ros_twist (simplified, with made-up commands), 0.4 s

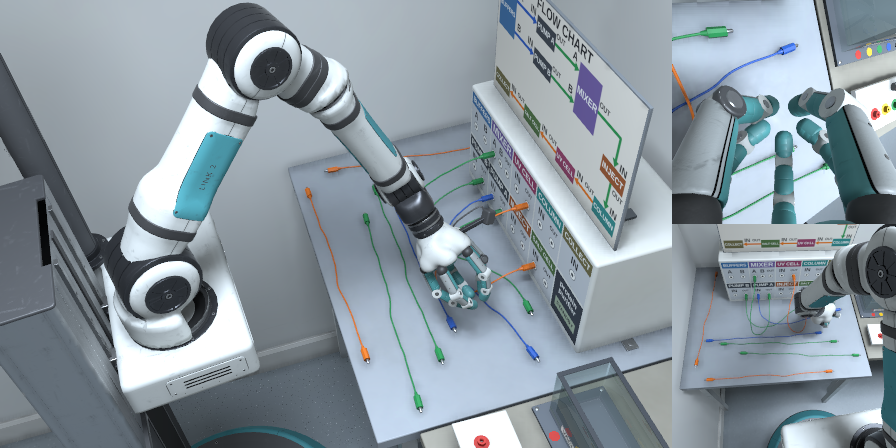R 563 -45 110, 31 -54 -79, -91 -39 -9, 25, tips 0 -21 146, 19 -6 146, 12 16 146, -12 16 146, -20 -7 146. Camera 163 -771 1170, 16 68 -72, 94 -33 -10

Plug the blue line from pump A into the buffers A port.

twist: {linear: {x: 0.060, y: -0.121, z: -0.041}, angular: {x: 0.33, y: 0.04, z: -0.62}}
gripper: {position: 0.003}
thumb: {thumb_x: 0.000, thumb_y: 0.007, thumb_z: -0.001}
index: {index_x: -0.009, index_y: 0.003, index_z: -0.002}
middle: {middle_x: -0.005, middle_y: -0.006, middle_z: -0.002}
ring: {ring_x: 0.005, ring_y: -0.006, ring_z: -0.002}
little: {little_x: 0.009, little_y: 0.003, little_z: -0.002}
